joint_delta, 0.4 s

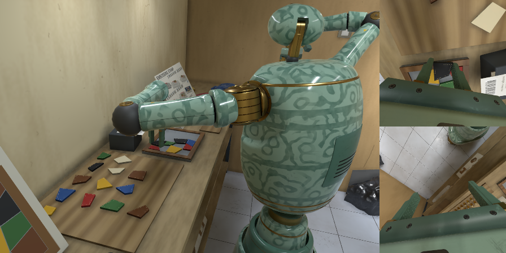R joints 29 135 -3 129 164 -94 53, 307 -362 311, 0 0 -100, 0 100 0, 110. L joints 84 60 -81 115 117 -109 12, 448 284 78, -1 0 -100, 97 23 -1, 42. Torso joints 279. Base. Camera -384 827 585, 69 -60 -40, -64 -77 4

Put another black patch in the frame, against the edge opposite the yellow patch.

L546322436372481532927496
